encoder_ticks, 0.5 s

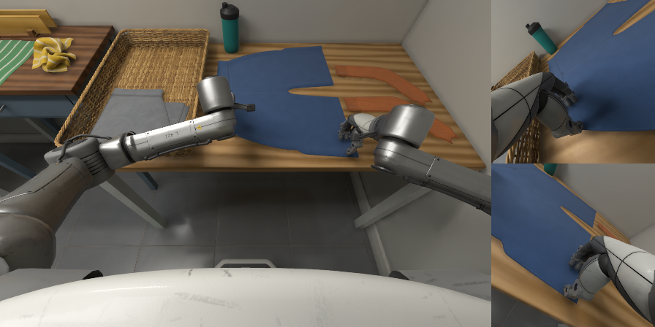R joints 18 67 -42 132 26 -71 66, 531 -320 807, 0 0 -100, 100 -1 0, 41, tips 14 22 134, 25 80 135, 6 79 135, -11 80 131. L joints 47 31 -61 110 20 -89 75, 631 55 803, 0 0 -100, -100 0 0, 41, tips 14 -22 134, 25 -80 135, 6 -80 135, -11 -80 131. Torso joints 663. Base. Head 0 58. Camera 124 -1 1346, 53 0 -85, 0 -100 0
2255,2812,1574,3553,2339,1241,2801,41,14,22,134,25,80,135,6,79,135,-11,80,131,2579,2397,1356,3299,2273,1030,2900,41,14,-22,134,25,-80,135,6,-80,135,-11,-80,131,663,0,0,2048,2049,2709

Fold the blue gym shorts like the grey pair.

2249,2805,1569,3545,2328,1247,2799,42,14,23,134,25,79,135,6,79,135,-11,80,131,2574,2396,1353,3294,2268,1036,2901,42,14,-21,134,25,-80,135,6,-79,135,-11,-80,131,663,0,0,2048,2049,2708
